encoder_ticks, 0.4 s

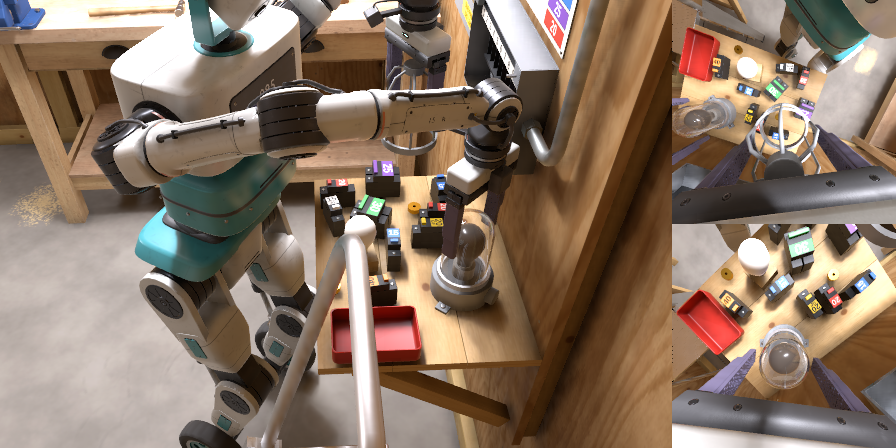R joints 117 -3 -121 58 131 -80 68, 534 10 144, -1 0 -100, 32 95 0, 102. L joints 142 42 -113 114 -50 89 -58, 350 170 252, 0 0 -100, -85 53 0, 106. Torso joints 369. Base. Camera 699 -778 902, -35 64 -69, 89 46 -2
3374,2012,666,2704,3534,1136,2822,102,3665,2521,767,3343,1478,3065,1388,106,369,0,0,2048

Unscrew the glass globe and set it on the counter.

3363,2012,658,2720,3524,1159,3285,95,3665,2522,767,3343,1478,3066,1387,94,369,0,0,2048
